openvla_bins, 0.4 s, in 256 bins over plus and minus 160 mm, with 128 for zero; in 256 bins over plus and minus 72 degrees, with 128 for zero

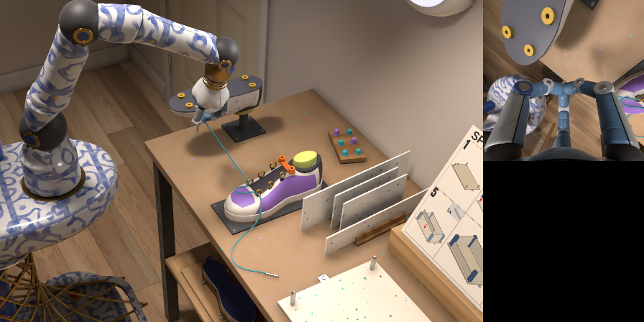R -99 -109 1880, -23 54 81, 50 78 -37, 0, tips 0 -6 133, 5 4 134, -8 5 133. Base. Camera 1313, 2 -76 -65

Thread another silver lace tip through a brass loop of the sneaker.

100 87 136 132 124 131 1 128 128 128 128 128 128 128 128 128 128 128 128
